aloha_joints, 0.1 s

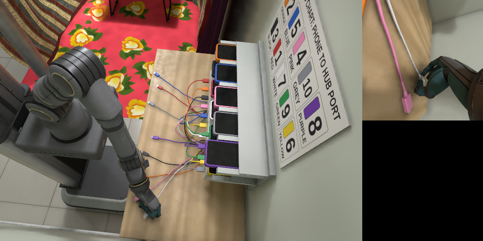R joints 9 34 -18 132 44 -33 -45, 371 -259 1, -20 -46 -86, 85 -52 8, 5, tips 14 26 90, 15 51 92, 5 37 62. Torso joints 528. Base. Camera 459 -325 832, -1 46 -89, 99 10 4
[0.153, 0.593, -0.307, 2.309, 0.761, -0.568, -0.778, 0.06, 0.014, 0.026, 0.090, 0.015, 0.051, 0.092, 0.005, 0.037, 0.062, 0.528, 0.000, 0.000, 0.000]

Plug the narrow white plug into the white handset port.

[0.145, 0.570, -0.317, 2.318, 0.772, -0.561, -0.797, 0.02, 0.015, 0.028, 0.090, 0.015, 0.046, 0.092, 0.005, 0.037, 0.062, 0.527, 0.000, 0.000, 0.000]
